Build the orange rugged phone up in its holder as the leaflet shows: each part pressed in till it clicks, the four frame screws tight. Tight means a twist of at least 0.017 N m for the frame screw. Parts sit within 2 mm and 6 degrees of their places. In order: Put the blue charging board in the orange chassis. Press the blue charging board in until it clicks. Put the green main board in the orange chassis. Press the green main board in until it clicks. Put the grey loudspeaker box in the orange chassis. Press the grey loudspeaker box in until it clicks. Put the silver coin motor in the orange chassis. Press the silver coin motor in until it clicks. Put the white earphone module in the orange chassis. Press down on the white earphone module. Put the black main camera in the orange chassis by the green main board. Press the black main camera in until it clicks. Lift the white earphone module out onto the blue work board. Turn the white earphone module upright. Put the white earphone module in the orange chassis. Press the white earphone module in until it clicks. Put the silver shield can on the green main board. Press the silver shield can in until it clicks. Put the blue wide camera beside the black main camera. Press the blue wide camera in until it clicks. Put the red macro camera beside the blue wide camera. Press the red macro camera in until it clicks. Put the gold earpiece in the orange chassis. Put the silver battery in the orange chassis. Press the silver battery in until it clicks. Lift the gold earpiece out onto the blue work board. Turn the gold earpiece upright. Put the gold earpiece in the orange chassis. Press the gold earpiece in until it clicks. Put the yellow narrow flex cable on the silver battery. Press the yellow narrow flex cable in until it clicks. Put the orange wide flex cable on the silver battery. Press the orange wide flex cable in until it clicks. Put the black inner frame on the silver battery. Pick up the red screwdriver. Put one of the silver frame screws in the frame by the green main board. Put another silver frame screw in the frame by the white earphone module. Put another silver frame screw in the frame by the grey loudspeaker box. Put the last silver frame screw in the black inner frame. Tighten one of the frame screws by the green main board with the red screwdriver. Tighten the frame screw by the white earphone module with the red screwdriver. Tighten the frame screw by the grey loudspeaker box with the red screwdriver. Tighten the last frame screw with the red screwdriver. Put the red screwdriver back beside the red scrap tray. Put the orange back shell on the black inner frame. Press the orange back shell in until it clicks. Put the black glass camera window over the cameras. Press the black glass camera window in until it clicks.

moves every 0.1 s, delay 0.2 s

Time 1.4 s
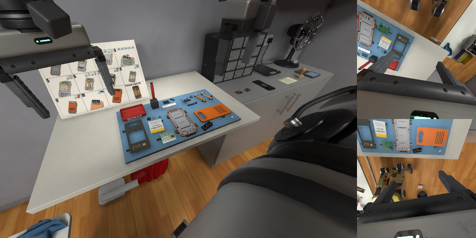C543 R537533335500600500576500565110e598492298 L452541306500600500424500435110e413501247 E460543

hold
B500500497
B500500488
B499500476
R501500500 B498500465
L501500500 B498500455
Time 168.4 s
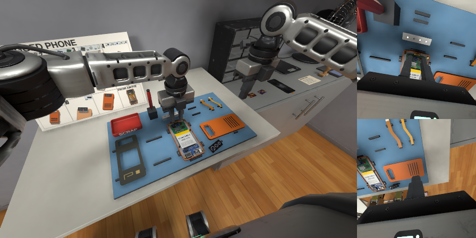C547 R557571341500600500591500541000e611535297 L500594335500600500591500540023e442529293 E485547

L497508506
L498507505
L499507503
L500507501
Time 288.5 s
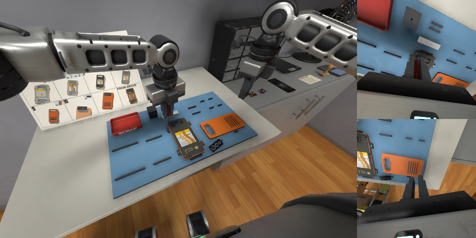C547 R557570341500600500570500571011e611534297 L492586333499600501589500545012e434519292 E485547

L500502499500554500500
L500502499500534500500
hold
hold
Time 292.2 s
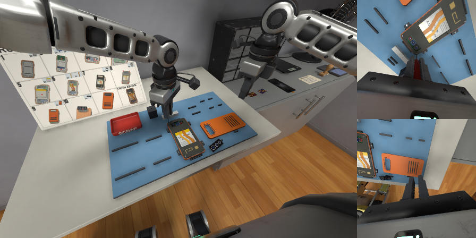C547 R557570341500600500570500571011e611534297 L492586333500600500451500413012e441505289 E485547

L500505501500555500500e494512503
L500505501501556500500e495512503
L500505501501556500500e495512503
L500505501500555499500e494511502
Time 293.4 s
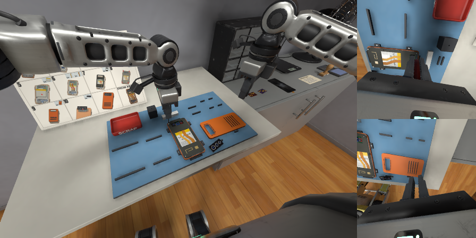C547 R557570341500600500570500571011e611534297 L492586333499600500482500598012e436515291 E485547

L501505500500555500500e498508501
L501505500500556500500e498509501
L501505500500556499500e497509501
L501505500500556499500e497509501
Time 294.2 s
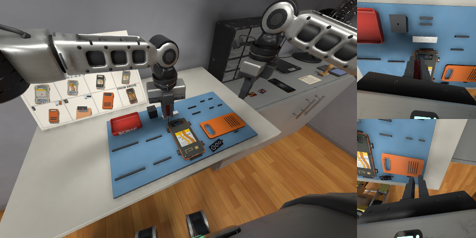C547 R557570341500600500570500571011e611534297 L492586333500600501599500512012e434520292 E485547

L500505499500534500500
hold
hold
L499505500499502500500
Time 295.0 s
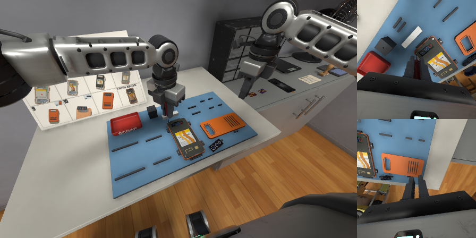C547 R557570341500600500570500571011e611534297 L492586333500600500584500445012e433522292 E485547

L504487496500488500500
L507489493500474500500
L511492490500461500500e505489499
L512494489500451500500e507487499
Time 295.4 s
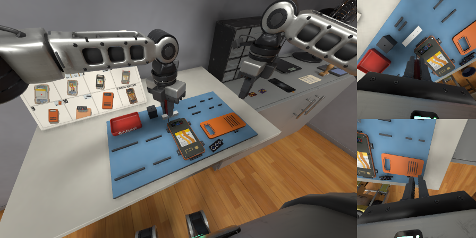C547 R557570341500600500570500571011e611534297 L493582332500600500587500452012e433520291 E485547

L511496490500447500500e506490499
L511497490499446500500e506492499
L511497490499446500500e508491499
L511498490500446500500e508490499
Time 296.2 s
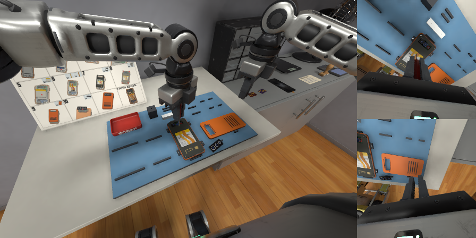C547 R557570341500600500570500571011e611534297 L502579323500600500554500584012e439512291 E485547

L511500490500446500500e510489497
L510501491500446500500e511489497
L511500491500446499500e511488496
L510500490500446499500e511488496
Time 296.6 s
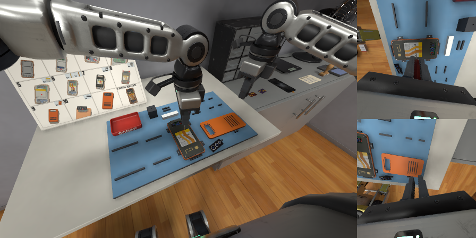C547 R557570341500600500570500571011e611534297 L507578319499600500475500597012e443507290 E485547

L510501490499446500500e512488495
L511501490499446500500e513487494
L511501490500446500500e514487494
L511502490500446500500e515487493
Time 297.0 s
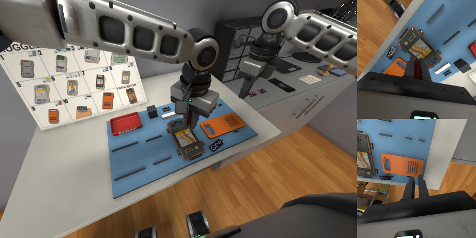C547 R557570341500600500570500571011e611534297 L512579315500600500412500548012e449502288 E485547

L511503490500446500500e512492495
L511502490500447500500e509498498
L511503490500448500500e507501499
L511504490500450500500e507502500
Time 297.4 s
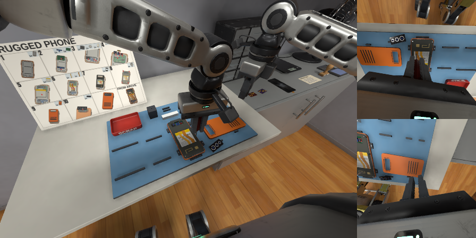C547 R557570341500600500570500571011e611534297 L517580310500600499405500469012e455497285 E485547

L510506491501459500500e507504501
L508506493501470500500e507501499
L505504495500484499500
hold
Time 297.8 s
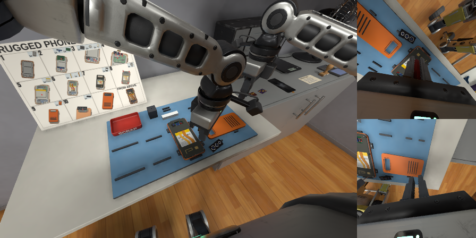C547 R557570341500600500570500571011e611534297 L521582306500600500449500414012e458498285 E485547

L500500500500499500500
hold
hold
L500504500500484500500
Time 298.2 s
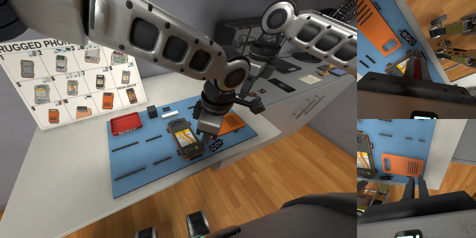C547 R557570341500600500570500571011e611534297 L522583305500600500462500407012e460498285 E485547

L500507500500470500500
L500508500500478500500
L500506500500497500500
L500504500500523500500e498505503
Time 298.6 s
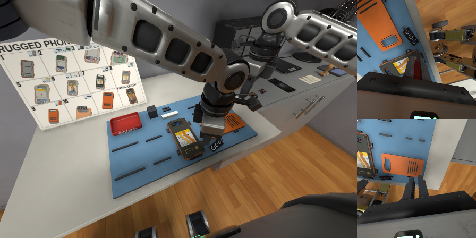C547 R557570341500600500570500571011e611534297 L522584305500600500484500401012e461497284 E485547

L499503500500544500500e493513508
L499504500500553500500e487522512
L499503501500556500500
L500503501500556500500
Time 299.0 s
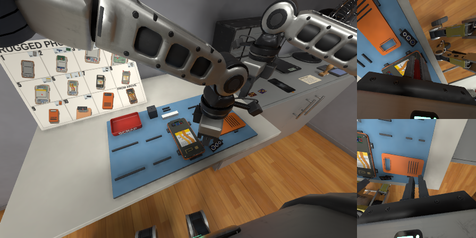C547 R557570341500600500570500571011e611534297 L523585305500600500458500409012e460499286 E485547

L500503501500556500500
L500503501500556500500e496513505
L500503501500556500500
L500503501500556500500e497510503
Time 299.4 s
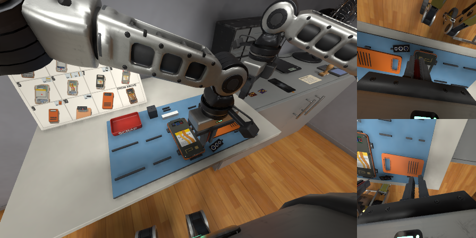C547 R557570341500600500570500571011e611534297 L523585305500600500405500470012e456507290 E485547

L500503501500556499500
L501503501500556499500
L501503501501556500500e498508502
L501503501501556500500
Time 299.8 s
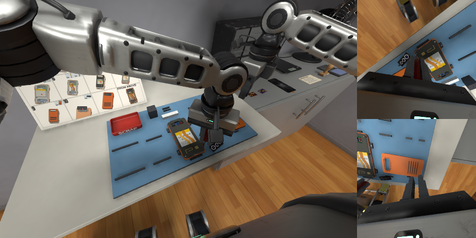C547 R557570341500600500570500571011e611534297 L522585305500600499413500550012e454512291 E485547

L501503501500556499500
L501503501500556499500e497508502
L501503500500556499500
L501503500500556499500
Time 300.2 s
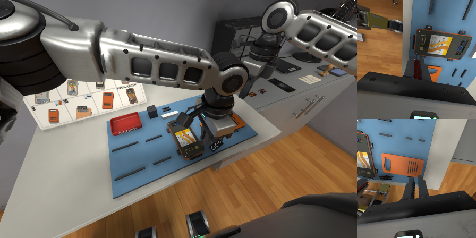C547 R557570341500600500570500571011e611534297 L522585305499600500479500598012e453516292 E485547

L501503500500556499500e499509502
L501503500500556500500
L501503500500556500500
L501503500499556500500e500507501
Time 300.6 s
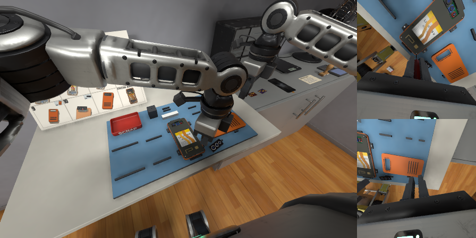C547 R557570341500600500570500571011e611534297 L522585305500600500558500581012e453518292 E485547

L501503499499556499500
L500503499500556499500
L500503499500556500500e500506501
L500503499499556500500
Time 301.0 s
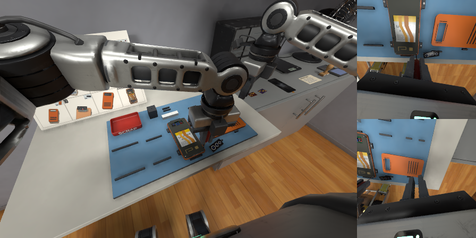C547 R557570341500600500570500571011e611534297 L522585305500600500599500512012e452521293 E485547

L500503499499553500500e499503500
L500503499500533500500
L500503499500512501500
hold
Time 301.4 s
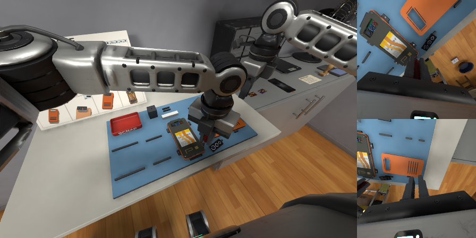C547 R557570341500600500570500571011e611534297 L523585305501600500577500436012e452522293 E485547

L499503500499501500500
hold
hold
L500499499
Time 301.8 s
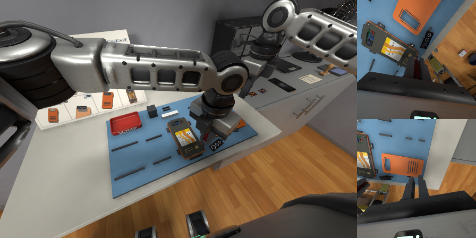C547 R557569341500600500570500571011e611533297 L523585305500600501570500428012e452522293 E485547

L500496499500496501500
L500496500500477500500
L500498500500456500500
L499500500500446500500e500496500
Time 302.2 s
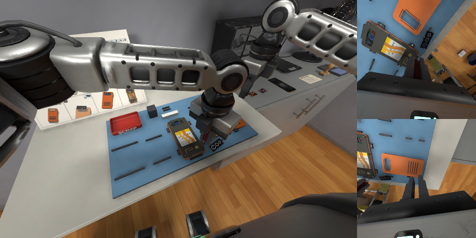C547 R557569341500600500570500571011e611533297 L523584305500600500571500430012e452521293 E485547

L500500500500444500500
L500500500500443500500e501493499
L500500500500443500500
L500499500500444500500e501494499
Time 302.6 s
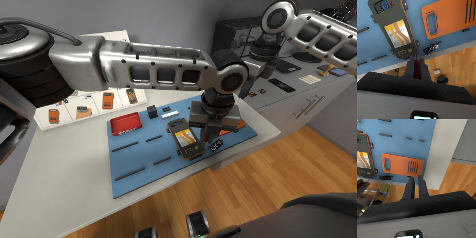C547 R557570341500600500570500571011e611534297 L522584305500600500600500497012e452521293 E485547

L500500500500444500500
L500500500500444500500e503493499
L500500500500443500500
L500500500500443500500e501491498
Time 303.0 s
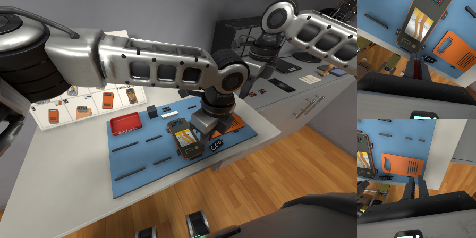C547 R557570341500600500570500571011e611534297 L523584305500600500568500574012e452518292 E485547

L500500500500444500500
L500500500500444500500
L500500500500443499500e502491498
L500500500500443499500
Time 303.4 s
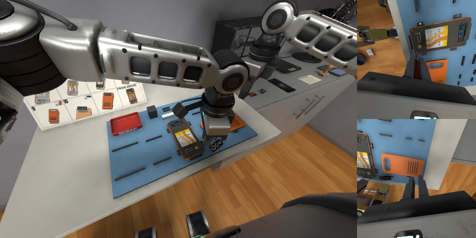C547 R557570341500600500570500571011e611534297 L523584305499600500488500599012e453515292 E485547

L500500500500444500500e503490497
L500500500500444500500
L500500500500444500500e504489496
L500499500500444500500
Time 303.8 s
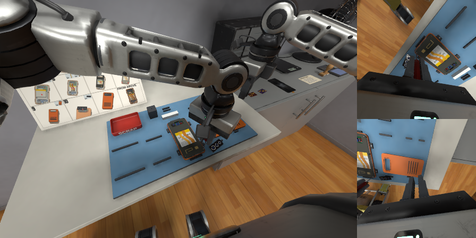C547 R557570341500600500570500571011e611534297 L523584305500600500417500556012e454511291 E485547

L500499500500443500500e504489496
L500500500500443499500
L500501500500448499500e505488495
L500503500500468500500
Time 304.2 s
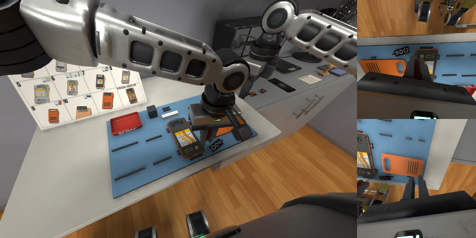C547 R557570341500600500570500571011e611534297 L523584305500600500403500474012e456506289 E485547

L500505500500492500500
L500504500500522500500
L500503500500545500500
L500502501500555500500e496512505
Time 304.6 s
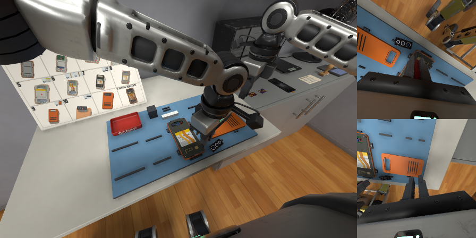C547 R557570341500600500570500571011e611534297 L523585305500600500427500432012e457503288 E485547

L500502501500557500500
L500502501500557500500
L500502501500557500500e495510503
L500502501500557499500
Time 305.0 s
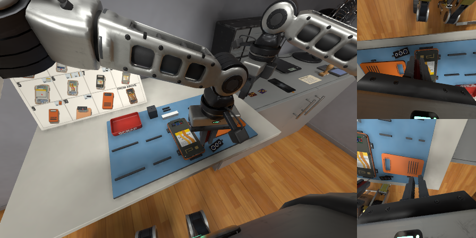C547 R557570341500600500570500571011e611534297 L522585305500600500400500501012e456509290 E485547

L501502501500557499500
L501502501500557500500e498509502
L501502500500557499500
L501502500501557499500
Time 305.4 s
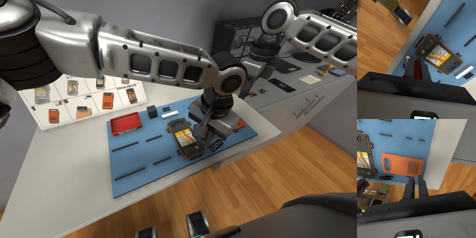C547 R557570341500600500570500571011e611534297 L522585305500600499435500576012e454513291 E485547

L501502500500557499500e498508502
L501502500500557500500
L501502500500557500500
L501502500500557499500e497506501
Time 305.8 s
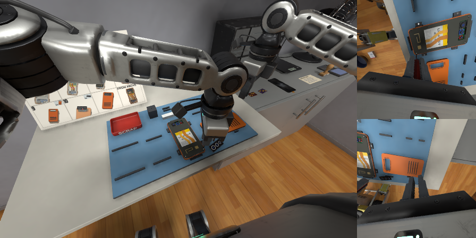C547 R557570341500600500570500571011e611534297 L522585305499600500515500599012e453516292 E485547

L501502500499557499500
L501502499499558500500
L501502499500558500500e499506501
L500502499500557500500
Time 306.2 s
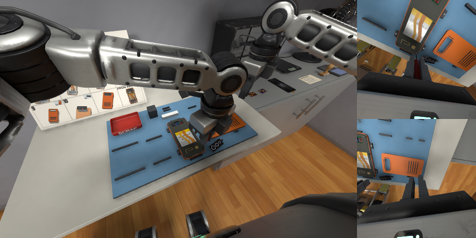C547 R557570341500600500570500571011e611534297 L522585305500600500584500554012e452519293 E485547

L500502499499557500500
L500502499499557500500e500506501
L500502499499553500500
L500502499500533500500
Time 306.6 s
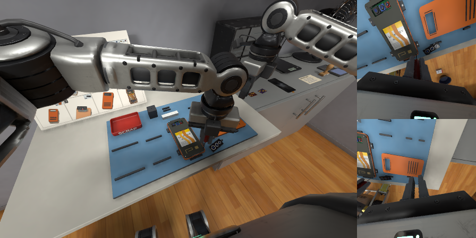C547 R557570341500600500570500571011e611534297 L523585305500600501596500471012e452522293 E485547

L499502499500512500500
hold
hold
L500499500
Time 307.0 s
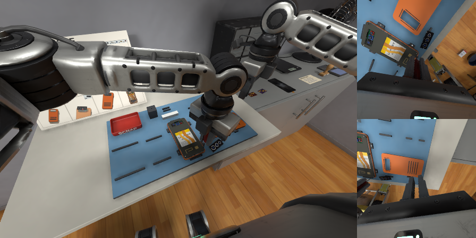C547 R557570341500600500570500571011e611534297 L523585305500600501570500428012e451523293 E485547

L500496500499496501500
L500496500499477500500e500493499
L500498499500455500500
L499499500500445500500
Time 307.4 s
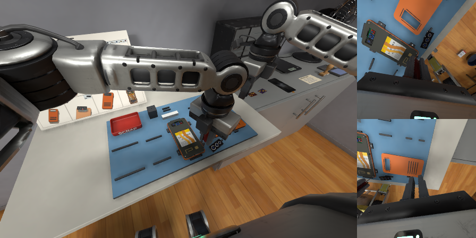C547 R557570341500600500570500571011e611534297 L523584305500600500574500433012e452523293 E485547

L500500500500444500500
L500500500500444500500e502493499
L500500500500444500500
L500500500500444500500
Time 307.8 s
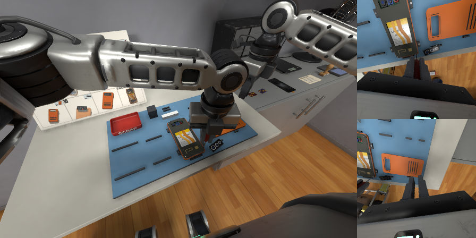C547 R557570341500600500570500571011e611534297 L523584305500600500600500508012e452521293 E485547

L500500500500443500500e502494499
L500500500500443500500
L500500500500444500500e502491498
L500500500500444500500
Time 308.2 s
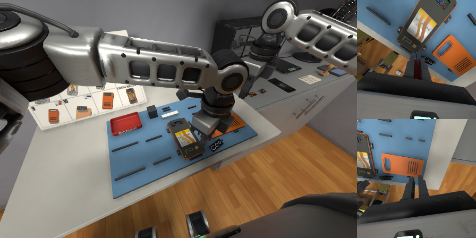C547 R557570341500600500570500571011e611534297 L523584305500600500559500581012e452518292 E485547

L500499500499443500500
L500500500499443500500e502491498
L500500500500444500500
L500500500501444500500
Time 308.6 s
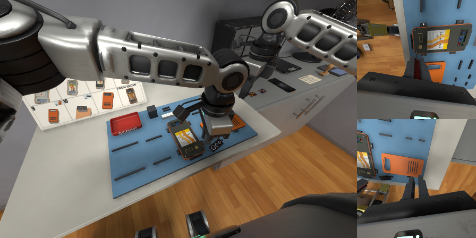C547 R557570341500600500570500571011e611534297 L522584305500600499477501597012e453515292 E485547

L500500499500444500500e503490497
L500500500500444500500
L500500500500443500500e504489496
L500500500500443500500
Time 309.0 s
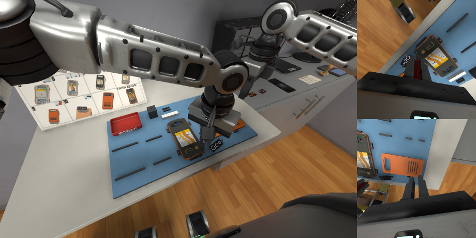C547 R557570341500600500570500571011e611534297 L522584305500600500412500547012e454510290 E485547

L500499500500444499500e504489496
L500500500500444499500
L500500500500448500500e506487494
L500503500500467500500
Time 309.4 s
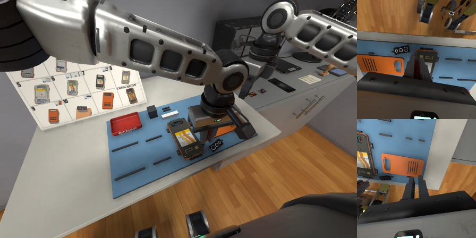C547 R557570341500600500570500571011e611534297 L522584305500600500407500464012e456506289 E485547

L500505500500492500500
L500505500500522500500
L500503500500545500500
L500502501500555500500e495512505
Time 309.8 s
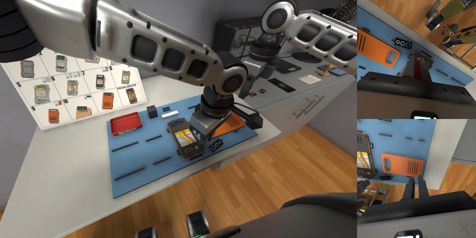C547 R557570341500600500570500571011e611534297 L523585305500600500424500436012e458503287 E485547

L500502501500557500500
L500502501500557500500
L500502501500557499500e496511504
L500502501500558499500
